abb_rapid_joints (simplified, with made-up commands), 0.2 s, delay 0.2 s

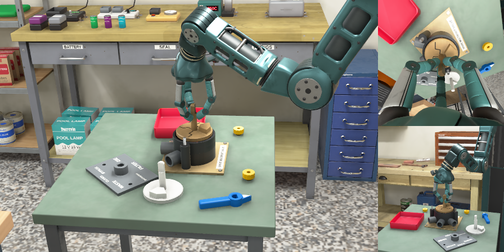R joints -6 20 100 -28 -90 -140, 526 -7 985, 0 0 -100, -74 67 0, 8, tips 0 -11 151, 11 7 152, -12 7 152. Torso joints 789. Base. Camera -54 965 1485, 47 -77 -43, -86 -50 -4
MoveAbsJ [-5.7,20.2,99.9,-28.1,-90.3,-140.1], v10, fine, tool0;
g_MoveTo 8.4;
Set_thumb [0.0,-10.9,151.4];
Set_index [11.4,6.6,151.8];
Set_middle [-11.6,6.7,152.2];
Set_torso [788.6];
Set_base [0.0,0.0,0.0];

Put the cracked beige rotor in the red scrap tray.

MoveAbsJ [-1.3,27.1,98.6,-25.9,-93.7,-146.0], v200, fine, tool0;
g_MoveTo 10.4;
Set_thumb [0.0,8.2,139.6];
Set_index [-14.3,-7.9,133.3];
Set_middle [14.3,-8.4,133.2];
